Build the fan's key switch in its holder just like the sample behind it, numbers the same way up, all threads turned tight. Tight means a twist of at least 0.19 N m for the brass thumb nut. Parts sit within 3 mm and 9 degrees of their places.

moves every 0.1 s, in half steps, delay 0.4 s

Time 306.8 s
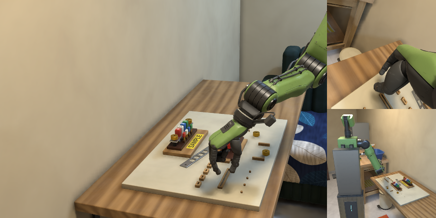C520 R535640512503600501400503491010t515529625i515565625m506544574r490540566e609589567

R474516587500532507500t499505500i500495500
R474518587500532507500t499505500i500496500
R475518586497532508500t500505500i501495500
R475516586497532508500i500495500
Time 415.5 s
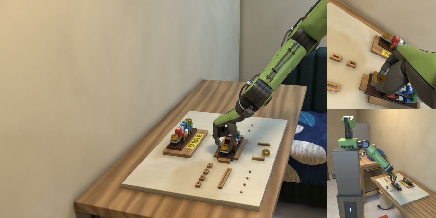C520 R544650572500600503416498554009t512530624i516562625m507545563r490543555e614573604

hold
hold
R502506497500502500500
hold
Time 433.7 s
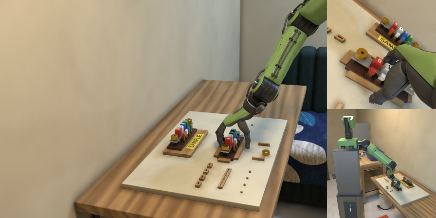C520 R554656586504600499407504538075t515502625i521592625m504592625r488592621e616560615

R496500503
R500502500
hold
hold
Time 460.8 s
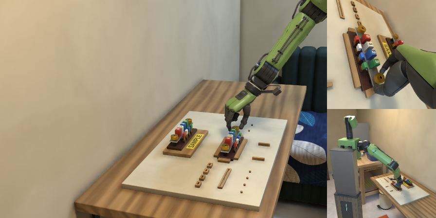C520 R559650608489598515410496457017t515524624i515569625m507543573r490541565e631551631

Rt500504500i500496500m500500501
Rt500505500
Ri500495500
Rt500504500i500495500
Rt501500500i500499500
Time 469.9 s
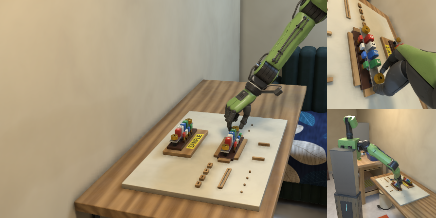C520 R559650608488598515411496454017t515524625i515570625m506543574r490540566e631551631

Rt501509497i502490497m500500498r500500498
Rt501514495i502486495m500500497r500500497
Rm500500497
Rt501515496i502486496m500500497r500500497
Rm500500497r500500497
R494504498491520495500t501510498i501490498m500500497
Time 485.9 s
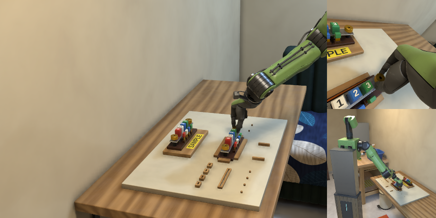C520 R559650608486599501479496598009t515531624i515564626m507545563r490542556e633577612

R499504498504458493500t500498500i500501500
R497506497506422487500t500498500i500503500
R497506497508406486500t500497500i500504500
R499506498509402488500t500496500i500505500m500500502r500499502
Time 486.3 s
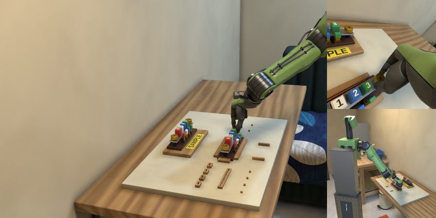C520 R559650608486599501478496598009t515530625i515564626m507545563r490542556e633577613

R499506498508400492500t500496499m500499506r500499505
R501506496503400495500t500498500i500501500r500499506
R501506496503400497500m500500506r500499506
R501504498506400502500m500500506r500499505
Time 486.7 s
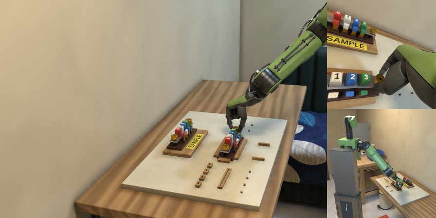C520 R558650608495600501430496571015t515526625i515568626m507545563r490542556e635569620

R499504498519404505500t500501500r500499504
R499506496531414508500
R497506495523448508500
R497506495508482502500
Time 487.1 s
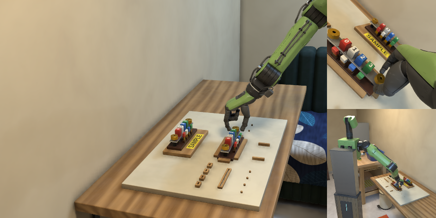C520 R559650608497600503400497504018t515523625i515570626m507544570r490541563e633555629

Rm499500501
R496506499
R496506501500500500500t500505500i500494500
Rt500506500i500493500
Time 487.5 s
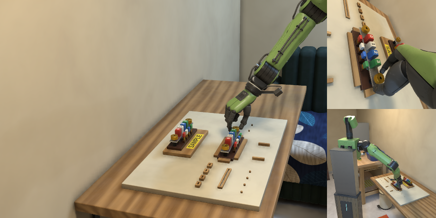C520 R559650608488598516411496455018t515524625i515570626m507543573r490540566e631551631

Rt500506500i501493500
Rt500505499i500497499
Ri501493498
Rt500509497i501488496m500500497r500501498
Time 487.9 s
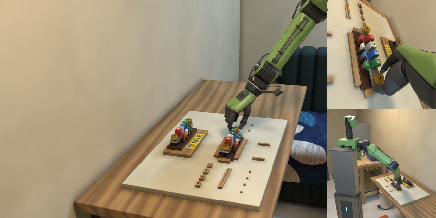C520 R559650608488598516411496454014t515526625i515567626m506543574r490540566e631551631

Rt501514496i502483495r500500497
R497506497t501514496m500500497
Rm500500497r500500497
Rt501512496i502487496m500500497r500500497
R497506497496506499500t501511497i502488497m500500497
R494506498483538493500t501512497i502487496m500500497r500500497
R493504502470572490500t501514496i502485495m500500497
R494504500475590493500t503515496m500500497r500501497
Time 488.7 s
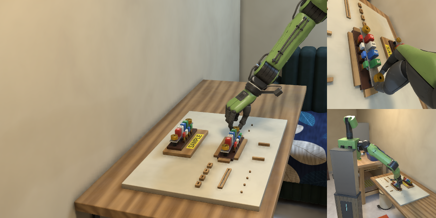C520 R559650608488598516411496454009t515529624i515563626m506544570r490540562e631551631

R496504499488598497500m500500497
R499502498496600501500m500500497r500501498
R501502498497600505500t505515496i502486496m500501498r500501499
R501502498494600509500
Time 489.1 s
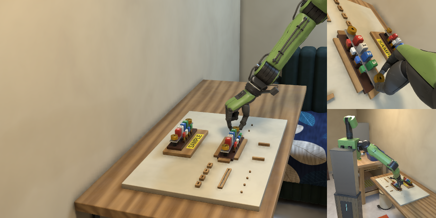C520 R559650608496600504401497489009t513529624i515563625m506544567r490540559e631552631

R503504497491600512500m500501499r499501499
R505504497492600514500
R505504495494592515500
R503504495497558510500
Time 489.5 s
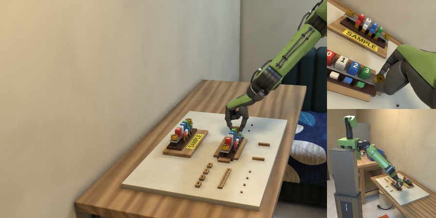C520 R559650608497600501419497559010t513529624i515563625m506544563r490542557e635562625

hold
Rt503512497i502488496r500501500
Rt503508498i501492498
Rt502505499i501495499
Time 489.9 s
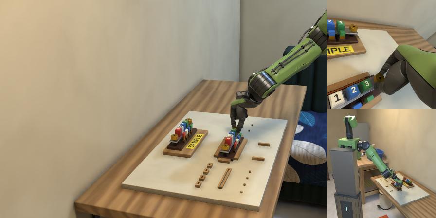C520 R559650608487599501475496597009t515530624i515563626m506545563r489543556e634575614

R499506496t500502500i500499500r500499500
R499506496501492498500t499500500i500501500r500499500
R499506496502458492500t500499500i500502500
R497506497506424487500t500497500i500503500
R497506497508406486500t500496500i500503500
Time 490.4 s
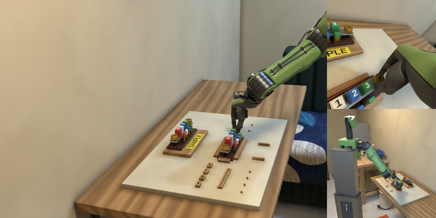C520 R559650608486599501479496598010t515529624i515563626m506545563r489543556e633577613

R499506496509402488500t500496499i500504499m500499505r500499504
R499506496508400492500t500498499m500499506r501497506
R501506498503400495500m500500506r501498508
R501506498503400497500m500501504
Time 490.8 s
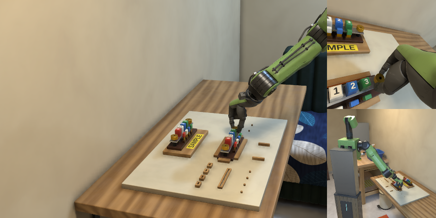C520 R559650608492600500451496587014t515527625i515566626m506545563r489543556e634572617

R501506498506402502500m500501503r500500504
R501504498519404505500m500500502
R499504496531414508500i500499500m500500502
R498504493523446508500m500500502r500500501
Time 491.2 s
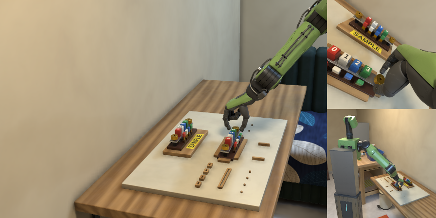C520 R558650608498600503405497531019t515523624i515570625m506544568r490540562e634558627

Rm500500502
R496506499
Rm500500501
Rm500499501
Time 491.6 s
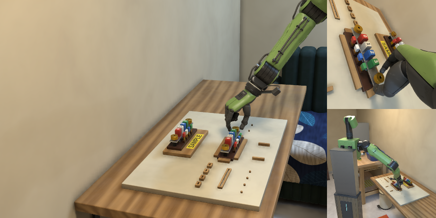C520 R559650608491599513407496462019t515524624i515570625m506545571r490540565e631551631

hold
R496506499m500499501
R494506500m500500501
hold
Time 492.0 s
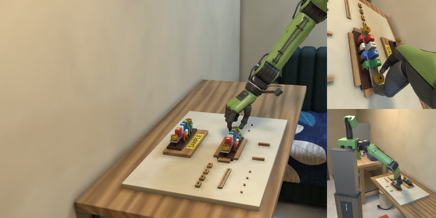C520 R559650608488598516411496454018t515524624i515570625m506544573r490540566e631551631

hold
R496506499
hold
Rt500503500i500496500
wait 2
Rt500503500i500496500
Ri500496500
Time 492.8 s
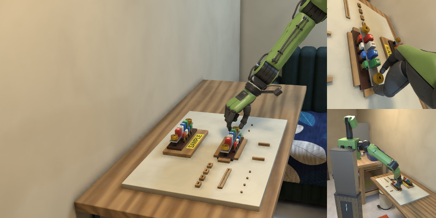C520 R558650608488598516411496455018t515524624i515570625m506543574r490540566e631551631

Rt500503501i500501500
hold
Rt500501500i500497499
Rt500504498i500492498m500500498r500500498
Rm500500497r500500497
Rt500505499i501493499m500500497
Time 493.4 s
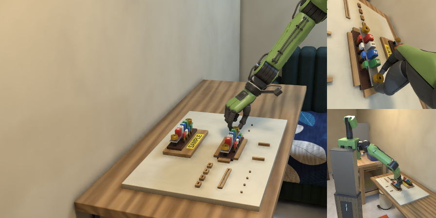C520 R558650608488598516411496455012t515528624i515566625m506544574r490540566e631551631

Rm500500497r500500497
R496506499491520495500m500500497r500500497
R496506501473556491500m500500497
R494506500470582490500i501493498m500500497r500500497
R496506499483594495500t503507498i501491498m500500497r500501498
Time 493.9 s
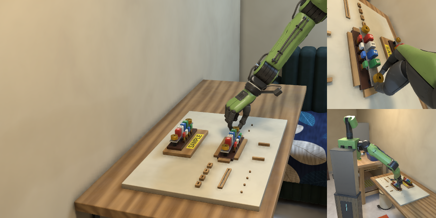C520 R558650608488598516411496455010t515529624i515564625m507544571r490540563e631551631

R497504497494600500500t503509498i501490498m500500497r500501498
R499504496497602503500t504511497i501489497m500500497r500501498
R499504496494602507500t504513497i502489497m500500497r500501498
R501504496491600510500t505514496i502487496m500501498
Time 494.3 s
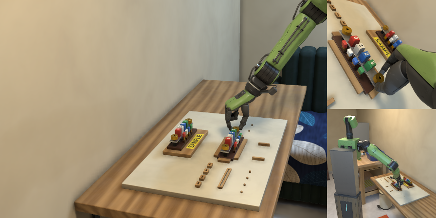C520 R558650608497600503400497497010t513529624i515563625m507544568r490540560e632552631

R502504494493598512500t505515496m500501498r500501499
R502504494494598515500r500501499
R500504492496578514500t504514496
R500504492498538508500
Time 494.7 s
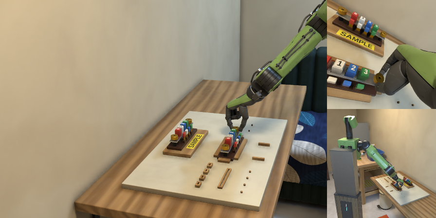C520 R559650608496600501425496566009t513529624i515562625m507544564r490542557e635564624

hold
R497504495500500500500
hold
hold
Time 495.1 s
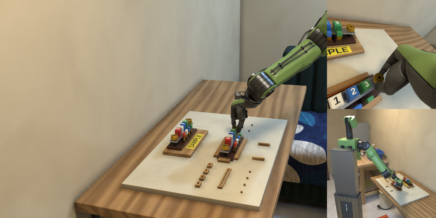C520 R559650608487599501478496597009t514530624i515563625m507545563r490543556e633576613

hold
Rt502507499i501493498
R497506495500492500500t500499500i500499500
R497506495502458492500t500499500i500501500
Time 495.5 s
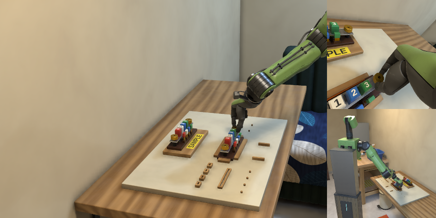C520 R559650608487599501479496598009t514530624i515563625m507545563r490543556e633577613

R497506497506422487500t500498500i500503500
R497506497508406486500t500497500i500503500
R499506496510402486500t501496500i500505500m500500502r500499502
R499506496508400492500t501496500m500499507r500499505
R501506498503400495500t501499500m500498508r500497506
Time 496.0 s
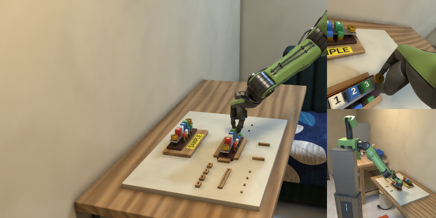C520 R559650608489599501467496594012t513528624i515564626m507545563r490543556e634575615

R501506498502400499500m500499507r500498506
R500504500506400502500m499500505r500499505
R501504498519404505500m499500502
R500504494531414508500m500500502
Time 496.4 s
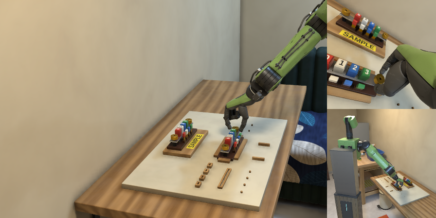C520 R558650608498600503413497548018t514524624i515569626m507545565r490542558e635562625

R498504493523446508500m500500502r500500501
hold
hold
hold
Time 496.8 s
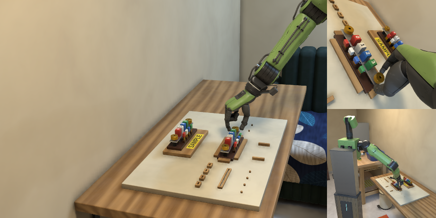C520 R559650608494600508403496477017t514524624i515570626m506543573r490540565e631552631

Rt501504500i500493499
hold
Rt500504500
Rt500503500i500501500
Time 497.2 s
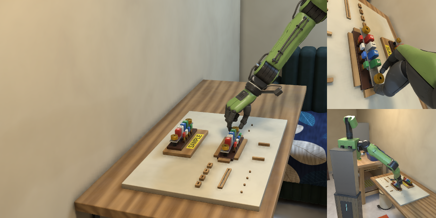C520 R559650608488598515411496454017t514524624i515570626m506543574r490540566e631551631

Rt500503500i500501500
Rt500499500i500499500
Rt501504499i501493499m500500499r500500499
Rt501508498i502489498m500500497r500500497
Rt501509498i501489497
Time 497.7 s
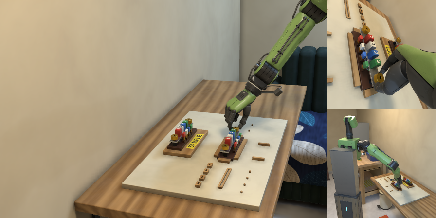C520 R559650608488598515411496455011t515529624i515567625m506543574r490540566e631551631

Rt501509498m500500497r500500497
R496506501491520495500t501510497i501490497m500500497r500500497
R495506503475556491500m500500497
R493506502472584490500i502489497m500500497r500500497
R494506500481594495500m500500497r500501497
R496506499492600500500t501510498i501488497m500500497
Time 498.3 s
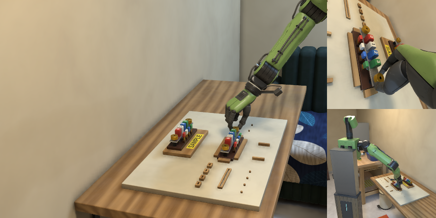C520 R558650608488598515411496455009t515530624i515565625m506543571r490540563e631551631

R499504498497602503500t501512497i501488497m500500497r500501498
R501504498497600505500t502514496i502487496m500500497r500501498
R502506499493600511500i502487496m500501498
R504506499490598514500m500501498r500501499
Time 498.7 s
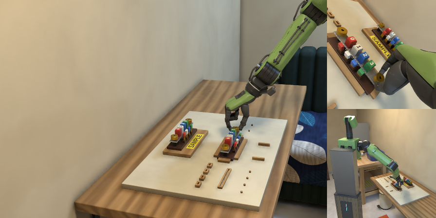C520 R558650608498600502400497507009t515530624i516564625m506543568r490540559e632554630

R505506497491598516500m500501499r500501499
R503506497497576512500
R501506496500538506500
hold
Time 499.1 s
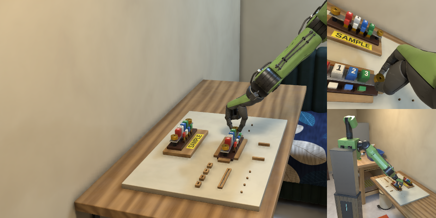C520 R558650608495600500432496573009t515530624i516564625m506544564r490542557e635568621

hold
hold
R501506496
Rt501507498i501494498
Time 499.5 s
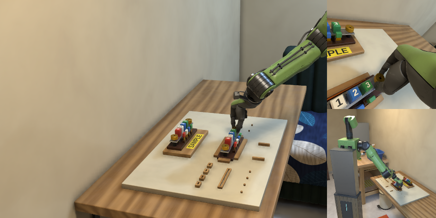C520 R559650608486599501479496598009t515530624i515564625m506545563r490543556e633577612

R501506496500498500500t500499500i500499500
R499506498501476496500t500498500i500501500
R497506497505440489500t500498500i500503500
R497506497508412486500t500497500i500504500
R499506496510404486500i500503500
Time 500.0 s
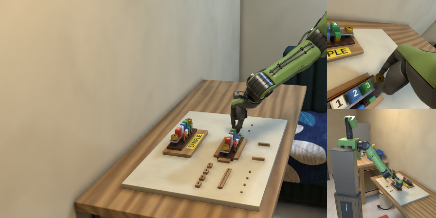C520 R559650608486599501479496598009t515530624i515564625m506545563r490543556e633577612

R499506496509400490500
R499506496506400493500
R501506498503400497500m500499503r500499503
R501506498502400499500t500499500i500501500m500499507r500498506
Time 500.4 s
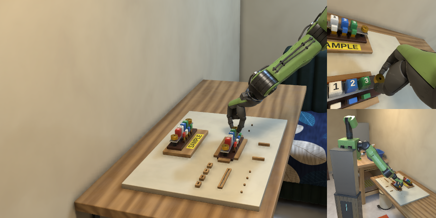C520 R558650608493600500444496582014t515527624i515567625m506545563r490543556e635571619

R501504498512402503500m500498507r500498508
R499504496527406507500m500500506
R497504495528430510500m500500502r500500504
R497504495515466506500m500500502
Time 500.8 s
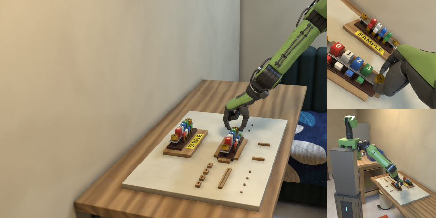C520 R558650608498600503403497523016t515525624i515568625m506544563r490542556e634557628

Rm500500502r500500502
hold
Rm500501502
Rt500504500i500496500
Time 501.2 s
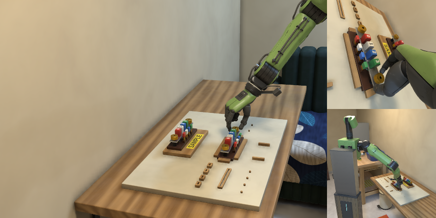C520 R558650608489598515409496458017t515525624i515569625m506543571r490540564e631551631

hold
R496506499i500496500
Rt500503500i500496500
Rt500503500i500496500
Ri499500500
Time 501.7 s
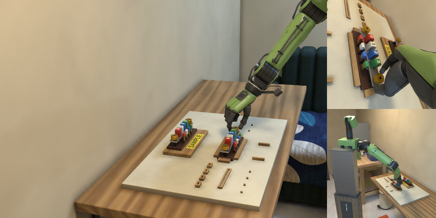C520 R558650608488598516411496454016t515525624i516569625m507543574r490540566e631551631

Rt500501500i500497499
Rt500507498i501492497m500500498r500500498
Rt501512497i502486496m500500497r500500497
Rt501513496i502486496m500500497
Rm500500497r500500497
Rm500500497r500500497
R496506501491520495500m500500497
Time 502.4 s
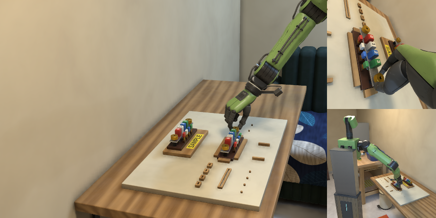C520 R558650608488598516411496455009t515530624i515564625m507544573r490540565e631551631

R493506502473554491500m500500497r500500497
R493506502472582490500
R496506501483596495500m500500497r500501497
R498504499492600500500
R499504498497600503500m500500497r500501498
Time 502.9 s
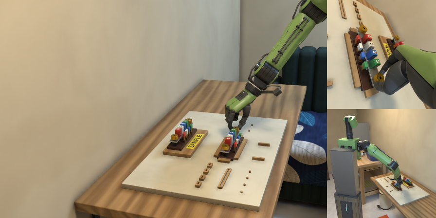C520 R558650608491599512406496465008t515531624i515564625m507544568r490540561e631551631

R501504498497600505500
R502504499491598510500
R505506497490600514500t503513496m500501499r500501499
R505506497492600514500
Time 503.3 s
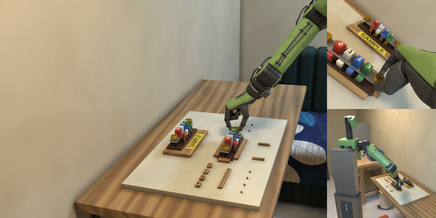C520 R558650608498600502406497534008t514530624i515563625m507544565r490541557e634557628

R503506495497578512500
R503506495498538506500
hold
hold
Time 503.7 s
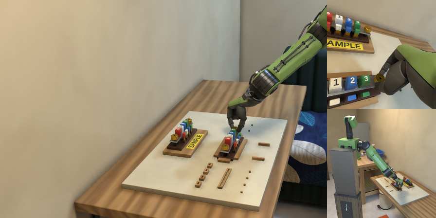C520 R559650608491600499454496589009t514530624i515563625m507545563r490542556e635571618

R501506496500498500500t502509498i501490497
R499504496501490498500t500503499i500497499
R499504498504458493500t500499500i500501500
R496506499506424487500t500498500i500502500
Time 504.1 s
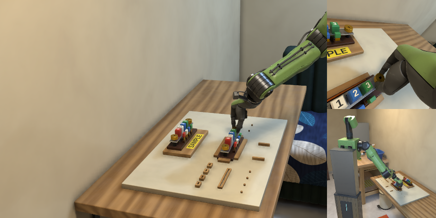C520 R559650608486599501479496598009t514531624i515563625m507545563r490543556e633577612

R497506497508406486500t499497500i500503500
R499506498509400488500i500503500
R499506498508398492500
R499506498505398495500
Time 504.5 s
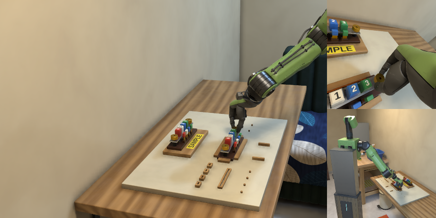C520 R558650608490600500459496591011t515528624i515565625m507545563r490543556e634575615

R501506498502400499500
R502504501506400502500
R501504498519404505500
R499504496531414508500t501499500i500501500m500499505r500498504
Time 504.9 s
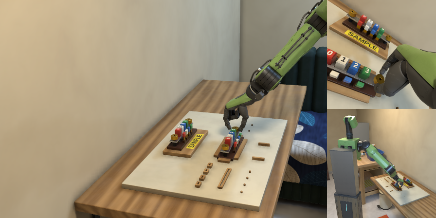C520 R558650608498600503408497540015t514526624i515568625m507545563r490543556e635562625

R497506495523448508500m500499506r500499505
R497506497510482503500t501498500i500501500m499500506r500500506
Ri500501500m499500503r500499506
Rm500500502r500499505
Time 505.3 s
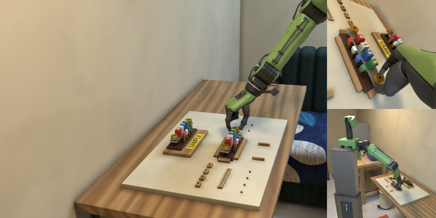C520 R558650608492599510405496469015t514526624i515568625m507545563r490543556e632552631

Rt500503500i500496500m500499505
Rt500504501
Ri500495500r500500501
Rt500503500i500495500
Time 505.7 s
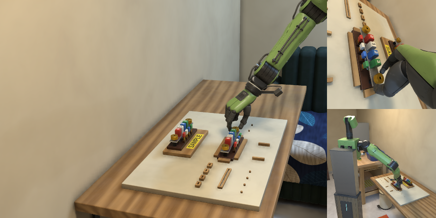C520 R558650608488598516411496454017t515524624i515570625m506544569r490541564e631551631

Rt500505500i500495500
Rt500505500i500500499
Rt500503499i500496499
Rt501508497i502490497m500500498r500500498
